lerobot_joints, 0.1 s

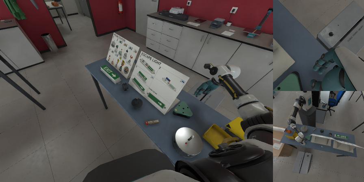R joints 11 64 77 71 -84 44, 387 -567 112, -18 59 -79, 57 -59 -57, 19, tips 15 29 125, 23 64 126, 6 64 125, -10 40 66, -21 39 60. Torso joints 433. Base. Camera 70 -30 673, 63 -19 -75, -30 -96 0
{"j1.pos": 10.6, "j2.pos": 63.5, "j3.pos": 76.9, "j4.pos": 71.1, "j5.pos": -84.1, "j6.pos": 43.6, "grip.pos": 20, "thumb_x.pos": 15.4, "thumb_y.pos": 29.4, "thumb_z.pos": 124.7, "index_x.pos": 23.4, "index_y.pos": 63.6, "index_z.pos": 125.8, "middle_x.pos": 6.1, "middle_y.pos": 63.9, "middle_z.pos": 125.4, "ring_x.pos": -10.0, "ring_y.pos": 40.2, "ring_z.pos": 66.0, "little_x.pos": -21.4, "little_y.pos": 39.1, "little_z.pos": 59.6, "t1.pos": 432.7, "forward.pos": 0.0, "left.pos": 0.0, "turn_left.pos": 0.0}

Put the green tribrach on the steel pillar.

{"j1.pos": 8.9, "j2.pos": 65.0, "j3.pos": 77.3, "j4.pos": 73.0, "j5.pos": -82.7, "j6.pos": 43.6, "grip.pos": 20, "thumb_x.pos": 15.4, "thumb_y.pos": 30.1, "thumb_z.pos": 124.5, "index_x.pos": 23.5, "index_y.pos": 63.0, "index_z.pos": 125.4, "middle_x.pos": 6.0, "middle_y.pos": 63.5, "middle_z.pos": 125.2, "ring_x.pos": -10.0, "ring_y.pos": 40.2, "ring_z.pos": 65.8, "little_x.pos": -20.9, "little_y.pos": 38.4, "little_z.pos": 59.6, "t1.pos": 432.7, "forward.pos": 8.8, "left.pos": 4.5, "turn_left.pos": 2.2}
